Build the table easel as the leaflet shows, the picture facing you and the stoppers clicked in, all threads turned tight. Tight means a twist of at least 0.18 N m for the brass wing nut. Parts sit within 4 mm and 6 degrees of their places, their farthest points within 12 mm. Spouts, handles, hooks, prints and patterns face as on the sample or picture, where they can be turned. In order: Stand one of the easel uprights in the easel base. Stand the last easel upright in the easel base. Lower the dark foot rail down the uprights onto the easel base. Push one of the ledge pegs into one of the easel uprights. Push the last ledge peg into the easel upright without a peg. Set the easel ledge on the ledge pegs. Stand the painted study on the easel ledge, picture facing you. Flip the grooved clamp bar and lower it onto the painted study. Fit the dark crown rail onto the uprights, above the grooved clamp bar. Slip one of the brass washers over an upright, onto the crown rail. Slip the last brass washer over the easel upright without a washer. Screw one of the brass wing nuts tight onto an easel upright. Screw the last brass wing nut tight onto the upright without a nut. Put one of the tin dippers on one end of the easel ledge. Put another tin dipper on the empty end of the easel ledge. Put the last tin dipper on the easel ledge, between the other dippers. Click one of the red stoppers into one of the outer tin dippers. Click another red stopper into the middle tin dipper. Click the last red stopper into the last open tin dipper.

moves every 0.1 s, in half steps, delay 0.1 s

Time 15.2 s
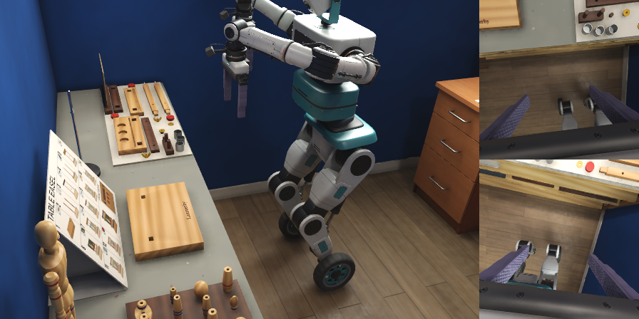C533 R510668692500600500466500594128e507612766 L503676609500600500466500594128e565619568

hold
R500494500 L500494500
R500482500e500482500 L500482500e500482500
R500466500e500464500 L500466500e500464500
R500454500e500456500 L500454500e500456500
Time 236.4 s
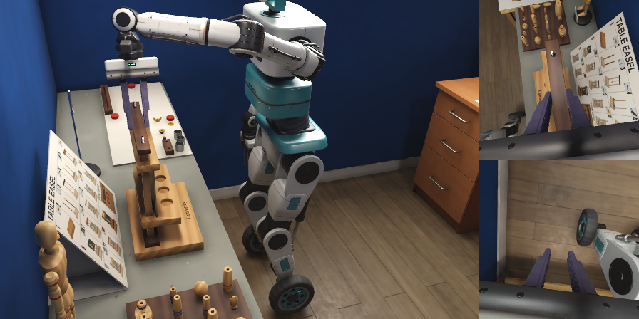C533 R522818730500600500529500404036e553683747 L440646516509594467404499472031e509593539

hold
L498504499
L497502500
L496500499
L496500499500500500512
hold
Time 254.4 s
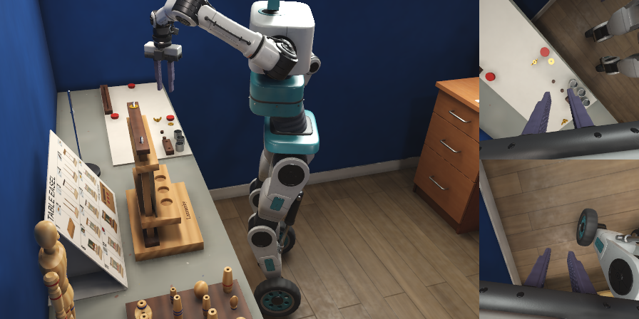C533 R551818735500600500495500400036e586684741 L438685659500600500596500473035e469589594

L501596546502496501500
L502596544502494501500
L502592544
L500584540500496503500e492566544
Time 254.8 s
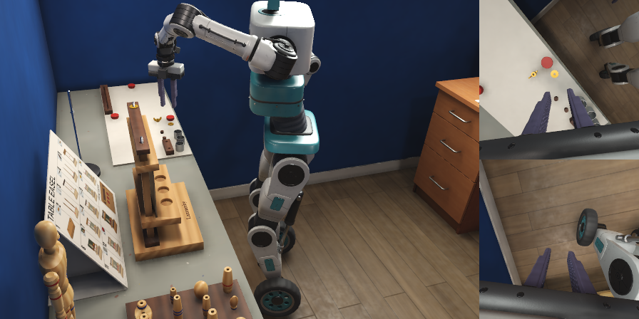C533 R551818735500600500495500400036e586684741 L438707668501600500597499476035e464602606

L501572533499496502500e491574528
L502550524e495556514
L502530514502498501500e498530506
L500512507e499512502
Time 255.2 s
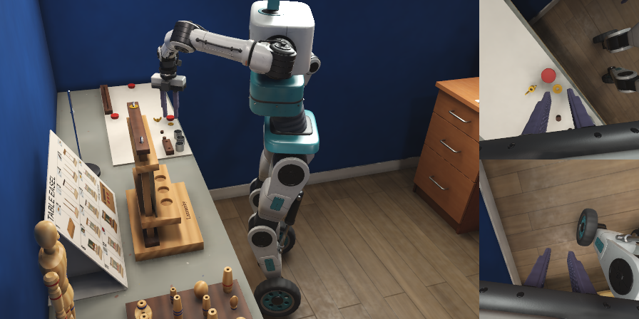C533 R551818735500600500495500400036e586683741 L439721675500600500598500478035e463616614

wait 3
L498500499
hold
L498504499
L498510499e497516498
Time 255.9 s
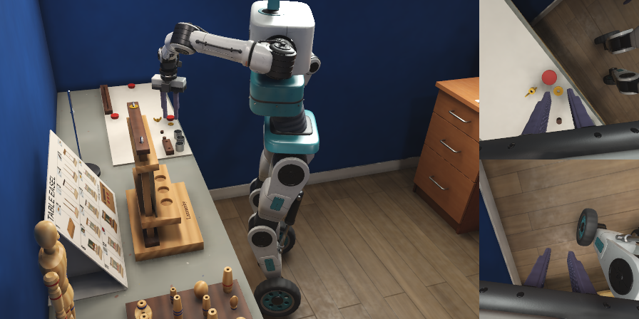C533 R551818735500600500495500400036e586683741 L439722675500600500598500479035e463618614

L497520500e495532496
L497526500e497530500
L497528500e499524504
L500524500500500500500
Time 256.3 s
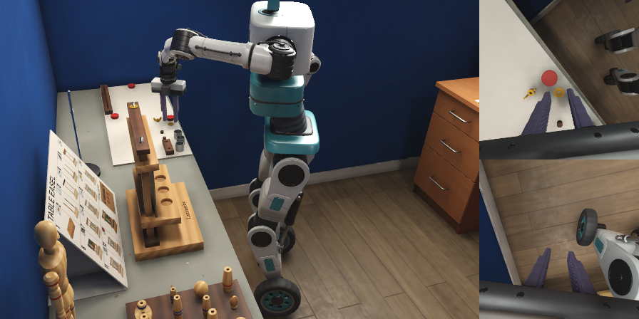C533 R551818735500600500495500400036e586684741 L438726675500600500598500479035e462623613

L500518500
L500508500
L500502500
hold
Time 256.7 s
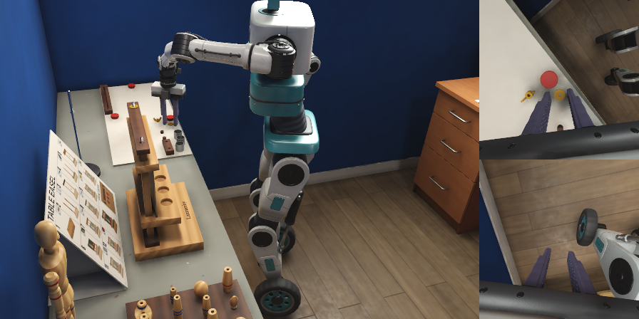C533 R551818735500600500495500400036e585683741 L438729675500600500598500479035e462626614

hold
L500502500500500500465
hold
hold
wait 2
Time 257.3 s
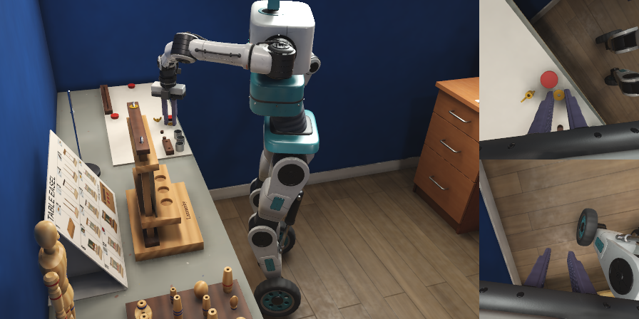C533 R551818735500600500495500400036e586683741 L438729675500600500598500479023e462626614

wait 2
L500496500
L500488500
L500470497
L500452490500496500500
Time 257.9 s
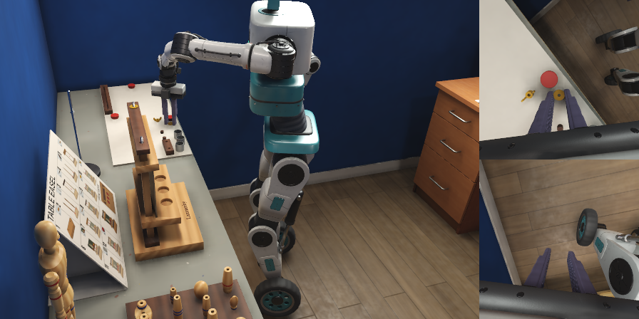C533 R551818735500600500495500400036e586683741 L438728675500600500598500479023e462625614

L501436478498492499500
L502424467498490499500
L502416457500488497500
L502412450500484497500
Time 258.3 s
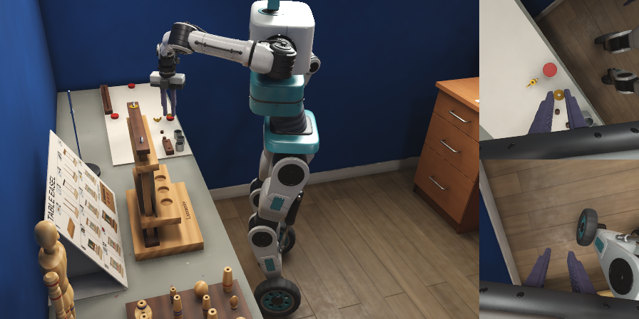C533 R551818735500600500495500400036e586683741 L438715671500600500599500484023e461614607

L502410447500484500500
L503410445498484499500
L502410447498484499500
L500412446498484499500
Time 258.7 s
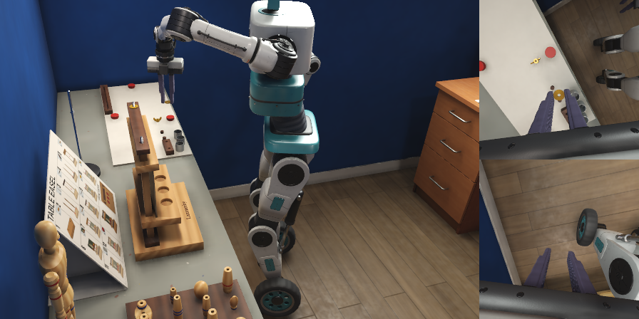C533 R551818735500600500495500400036e586683741 L438695659500600500600500496023e463600594

L500412446498484499500
L502412447498484499500
L503412445498482499500
L503410445500482500500
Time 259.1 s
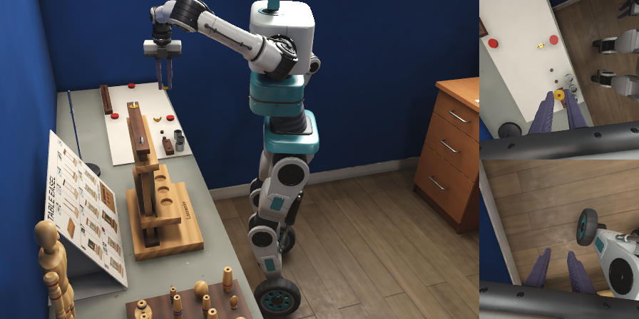C533 R551818735500600500495500400036e586683741 L439675647500600500600500509023e469589581

L500410446500484500500
L500412446498484499500
L502412447498484499500
L502412447498484499500
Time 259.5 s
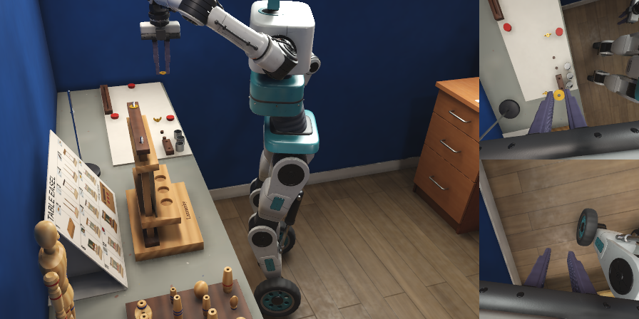C533 R551818735500600500495500400036e586683741 L439655635500600500598500522023e477581570

L501418441498484499500
L502428437498484499500
L502446427500484500500
L502466417500484500500
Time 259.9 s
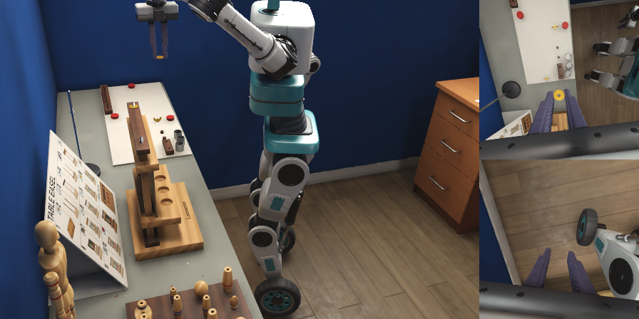C533 R551818735500600500495500400036e586683741 L440636622500600500594500534023e484576562

L501484404498482499500e537506443
L503496398498482499500e540512440
L504500396498484499500
L503500395498484499500
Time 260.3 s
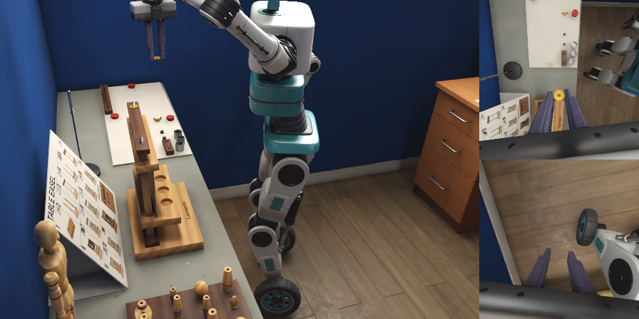C533 R551818735500600500495500400036e586684741 L441632602500600500589500546023e493577549

L503500395497484500500
L503500395499484502500
L503500395500484500500
L503500395498484499500
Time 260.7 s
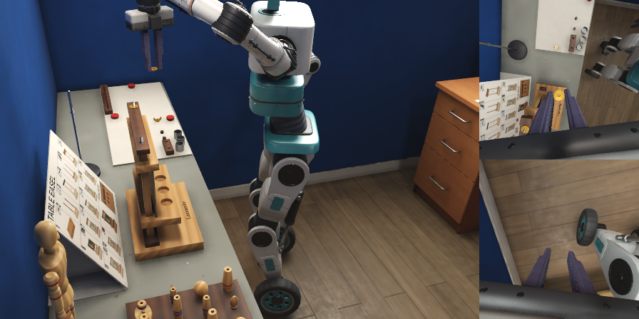C533 R551818735500600500495500400036e586683741 L442632578500600500582500557023e501584536

L504500396497484500500e532522467
L504500396497484500500e531520471
L503498395498482499500
L503500395498482499500
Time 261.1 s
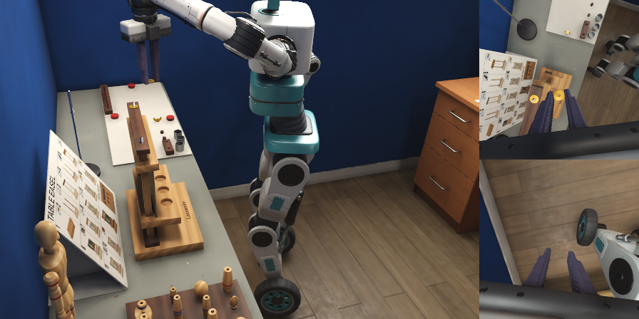C533 R551818735500600500495500400036e586683741 L443632555500600500575500566023e508590528

L503500395497484500500
L503500395497484500500
L503500395498484499500
L503500395498484499500e504502498
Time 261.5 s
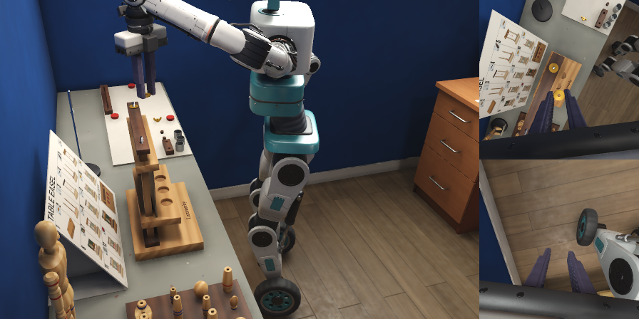C533 R551818735500600500495500400036e586683741 L444631531500600500565499576023e511595524

L503500395497484500500e499498502
L502498397496484502500e491496506
L502498407497486500500
L499498420497488500500
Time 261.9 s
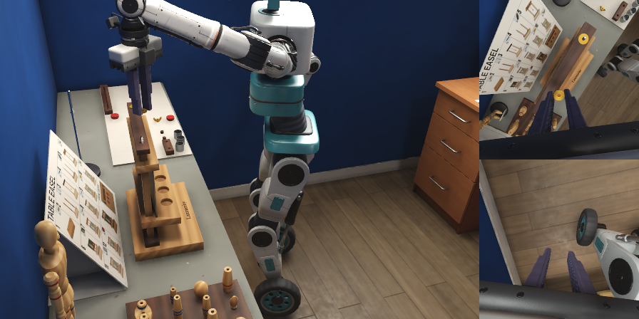C533 R551818735500600500495500400036e586683741 L445632508501600501555499583023e511595524

L499498444497490500500
L498498466497494500500
L496498485
hold
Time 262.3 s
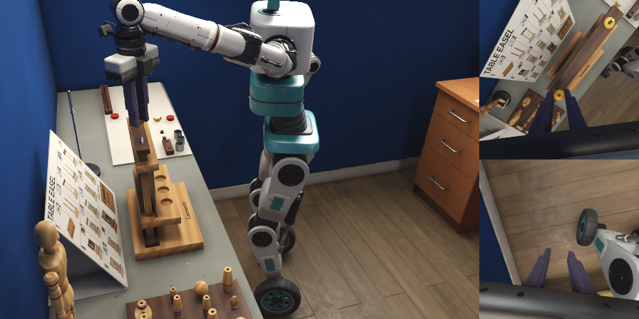C533 R551818735500600500495500400036e586683741 L445631495501600500549499587023e506594527

hold
hold
hold
hold
L500504500
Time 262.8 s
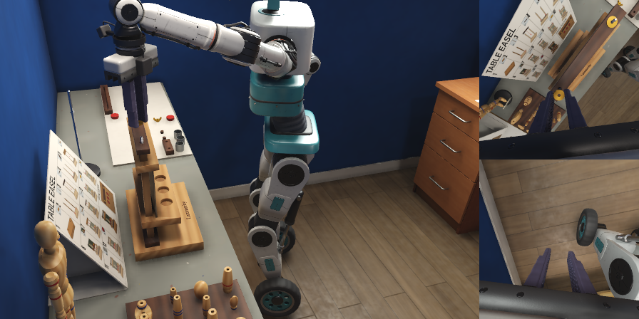C533 R551818735500600500495500400036e586683741 L445631494501600500549500587023e505594527

L502508501
L503516500
L504524498
L504526498502498501500
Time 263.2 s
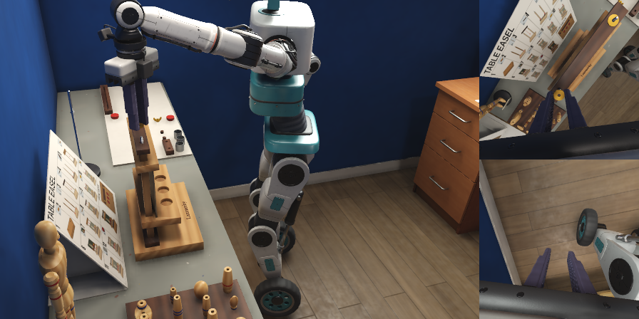C533 R551818735500600500495500400036e586683741 L445634495501600500549500587023e507595526

L503526500
L502522501
L502518501
L500512500e503520492
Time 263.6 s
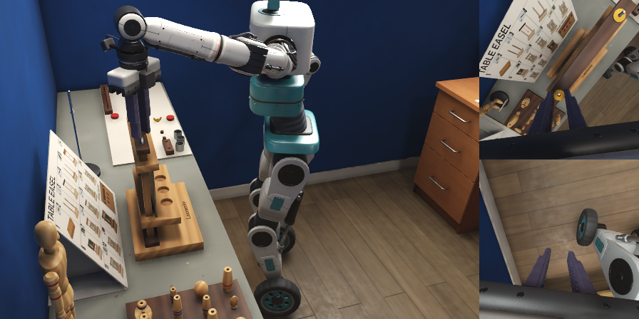C533 R551818735500600500495500400036e586683741 L446639494500600500548500588023e510599523

L500510500
L501508498
L500506500
hold
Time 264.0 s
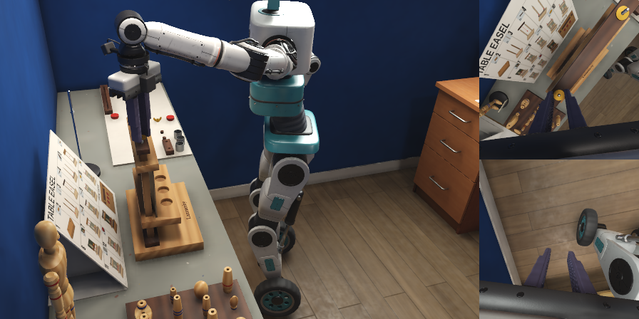C533 R551818735500600500495500400036e586683741 L446641494500600500548500588023e510602522

hold
hold
L500504500
L500510500
L500512500
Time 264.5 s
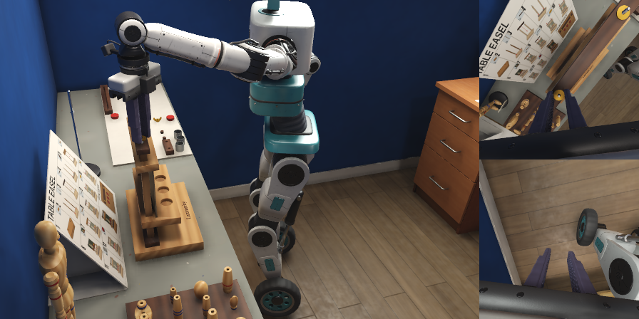C533 R551818735500600500495500400036e586683741 L446642494500600500548500588023e510602522

L500510500499500502510
L500506500499500502509
hold
hold
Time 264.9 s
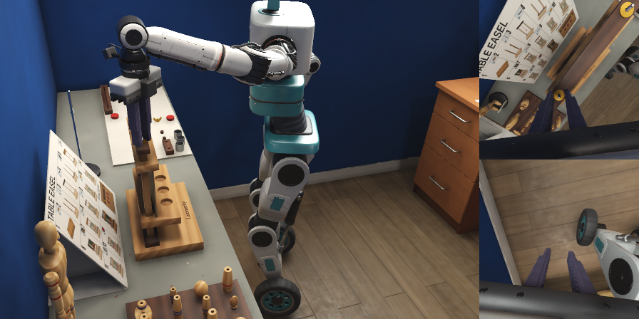C533 R551818735500600500495500400036e586683741 L446644494499600500548501588023e512603521

hold
hold
hold
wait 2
L500492500
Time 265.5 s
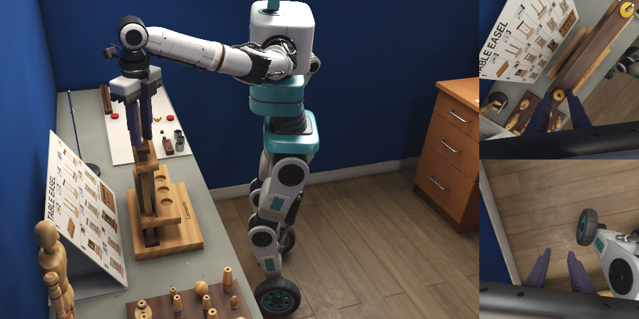C533 R551818735500600500495500400036e586683741 L446644494499600500548501588032e512603521

L499482502500502500500
L498468513500504500500
L495458526500508500496
L492458548500518500500
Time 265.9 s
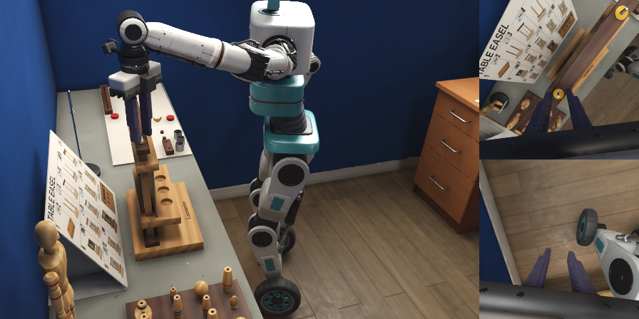C533 R551818735500600500495500400036e586683741 L446640496499600500550500587032e511602522

L487464572500526500500
L482470589500532500500
L481476600501536498500e492478514
L480480605501536498500
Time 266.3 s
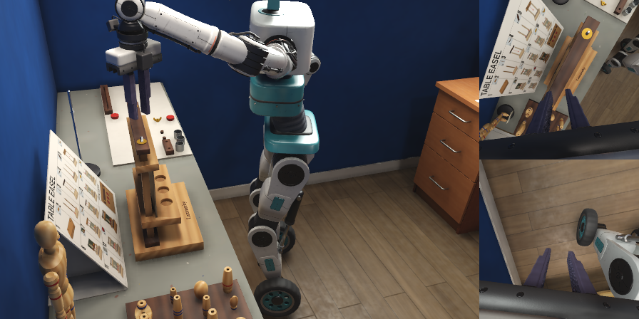C533 R551818735500600500495500400036e586683741 L443632510499600500565501576028e509598523

L480482605500536500500
L480488605500536500500
L482494606503536500500
L480498607503536500500
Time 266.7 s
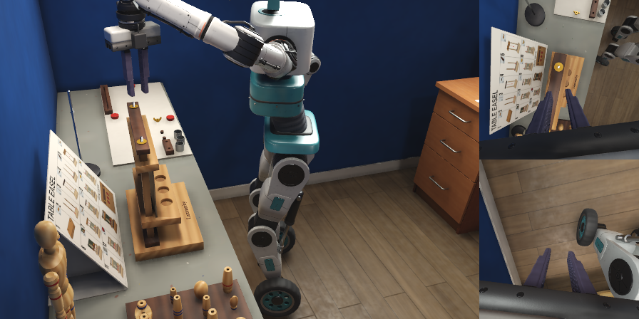C533 R551818735500600500495500400036e586684741 L438628533500600499583501555028e506593527

L479498606502536501500e471476529
L479500606502538501500e471474533
L480502605503538500500
L482514596501536498500
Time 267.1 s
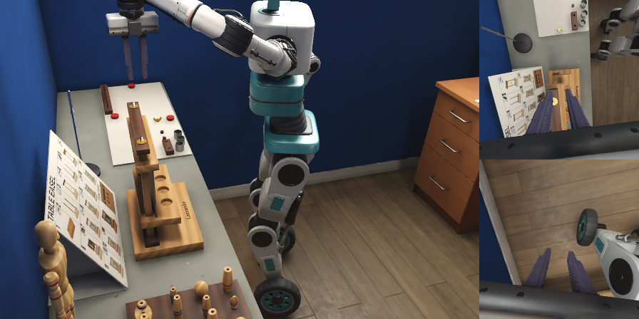C533 R551818735500600500495500400036e586683741 L434628557499600499596501529028e499588534

L482528586500536500500
L487550572502536501500
L489572559502536501500
L491588546503536500500
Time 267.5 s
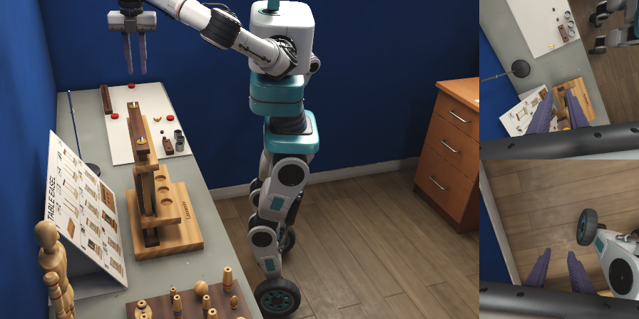C533 R551818735500600500495500400036e586683741 L430634577500600499600500501028e492588540

L492596538503536500500
L491600536502536501500e480528500
L492600538502538501500
L493598540502538501500
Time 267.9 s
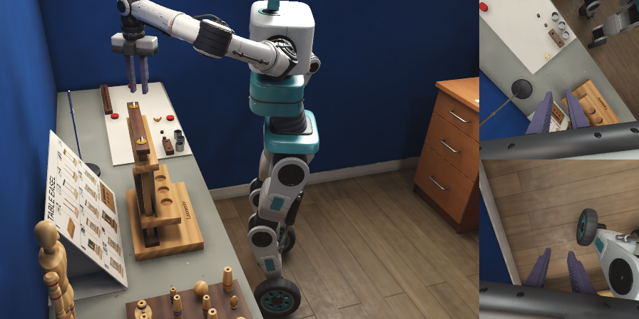C533 R551818735500600500495500400036e586683741 L428652585500600500597500477028e487594540

L493600540500536500500
L492600538500536500500
L492600538502536501500
L493600537502536501500
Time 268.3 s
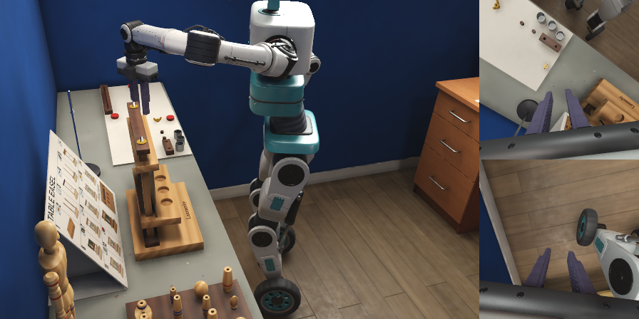C533 R551818735500600500495500400036e586683741 L426678595501600500585499447028e480602543

L493600537500536500500e467534531
L492598538502536501500
L492596538500536503500
L494588535500532503500
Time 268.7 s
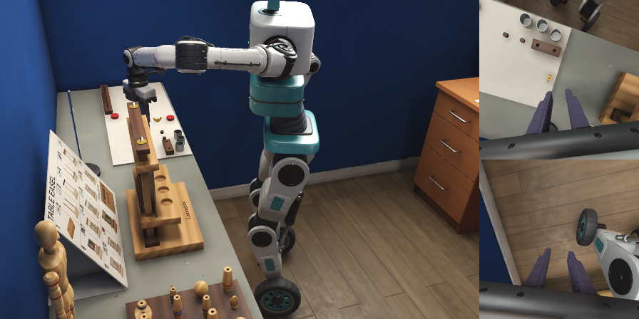C533 R551818735500600500495500400036e586684741 L424700603501600500566500425028e472611550

L495576531502528501500
L495552521500520500500
L496530512500512500500
L499514504
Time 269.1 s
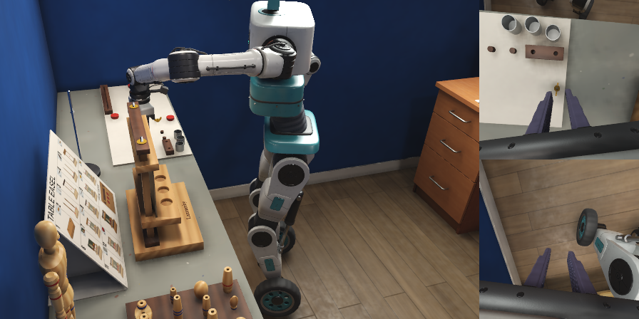C533 R551818735500600500495500400036e586684741 L423717610501600500549500413028e467620557

hold
hold
hold
L499498502500502500500
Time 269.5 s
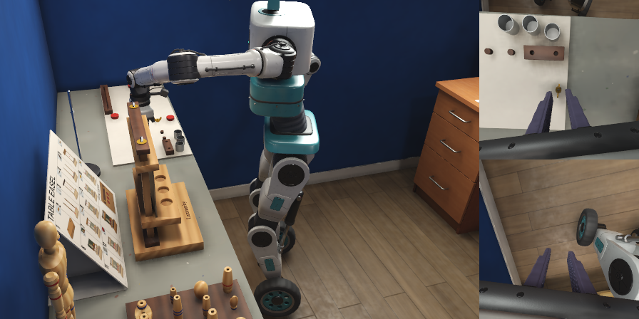C533 R551818735500600500495500400036e586684741 L423719611500600500547500412028e466621557

L499500502500506500500
L500500500499512502500
L500500500499518502500
L500498500500522500500
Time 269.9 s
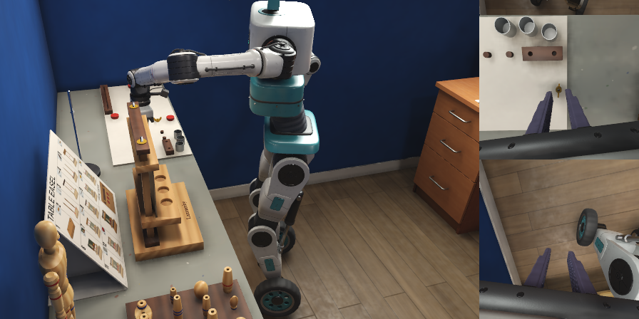C533 R551818735500600500495500400036e586684741 L423719611500600499541500409028e466621558

L500500503500524500500
L499500502500522500500
L502500501500520500500
L500500500500514500500
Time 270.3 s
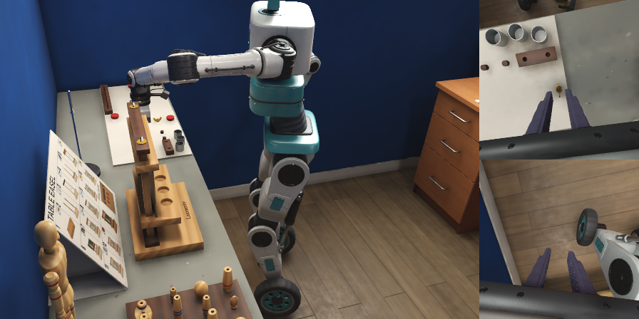C533 R551818735500600500495500400036e586684741 L423718611500600500524500403028e466621558

L500500500500508500500
hold
hold
hold
L500506500
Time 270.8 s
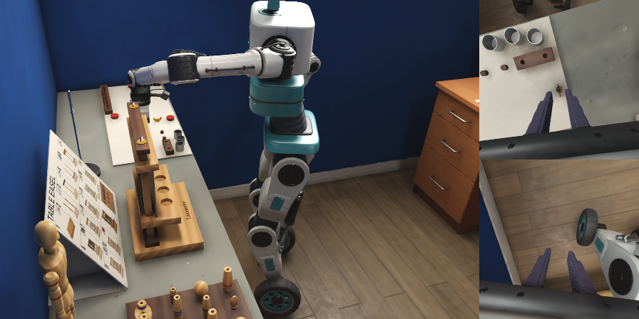C533 R551818735500600500495500400036e586684741 L423718611500600500519500402028e466621557

L500512500
L500522500500498500500
L500530500502496501500
L500534500502496501500
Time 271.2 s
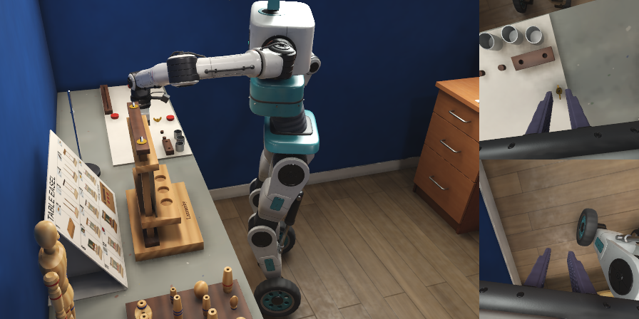C533 R551818735500600500495500400036e586684741 L423721611500600500520500402028e466623558

L500532500500496500500
L502524501
L500514500500498500500
hold
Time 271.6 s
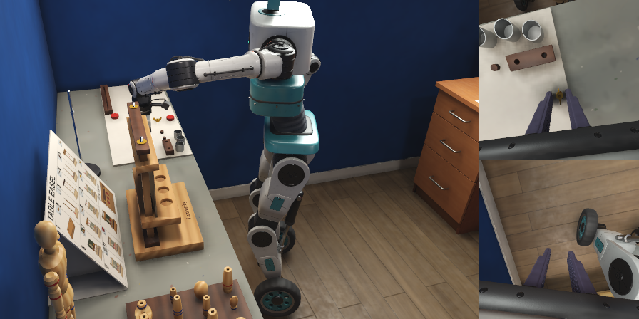C533 R551818735500600500495500400036e586684741 L423728611500600500522500403028e465626559

L500502500
L500500500500500500472
hold
hold
hold
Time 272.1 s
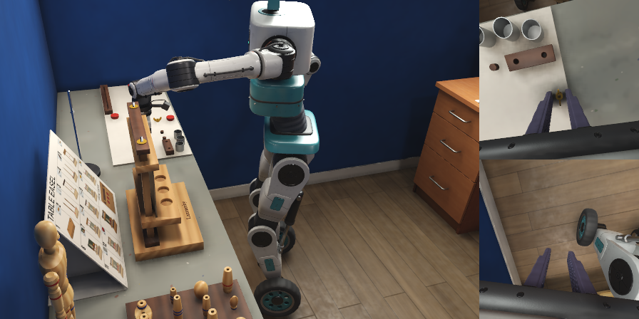C533 R551818735500600500495500400036e586684741 L423729611500600500523500403024e465627559

hold
hold
hold
L500494500e500492500
L500486500e501488498
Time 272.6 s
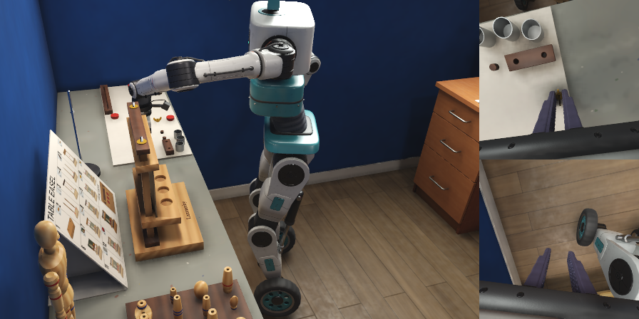C533 R551818735500600500495500400036e586684741 L423728611500600500523500403014e465627559

L500472500e502478497
L502458497500498500500e506474489
L502440491501492498500
L503426482501484498500
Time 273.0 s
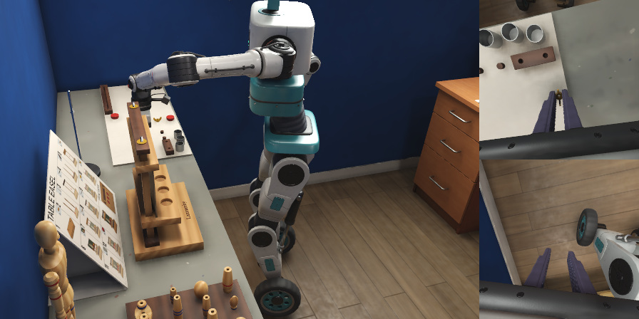C533 R551818735500600500495500400036e586683741 L423721611499600500524500403014e466622558

L507416473498476499500
L507410468498470499500
L507408463501466498500
L507408460501464498500
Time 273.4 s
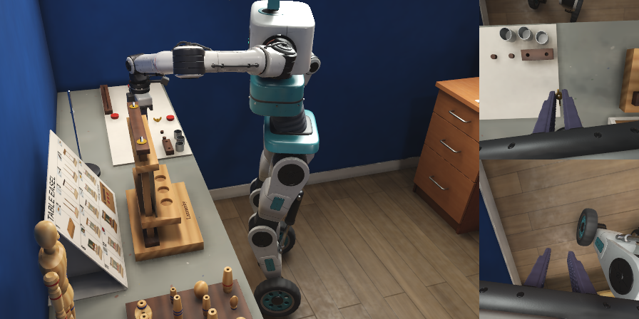C533 R551818735500600500495500400036e585683741 L424702604499600500543501410014e471614551

L507406463498464499500e532454474
L507406463498464499500
L508406462498464499500
L507406460498464499500
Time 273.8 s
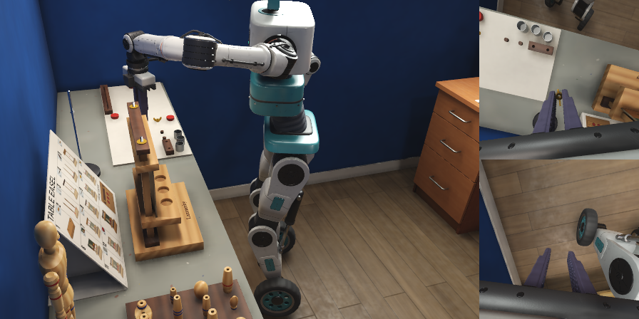C533 R551818735500600500495500400036e586683741 L426681596499600500566501425014e478604544

L506406462498466499500
L507406463501466498500
L506406462500464500500
L507406460498464499500e527464497
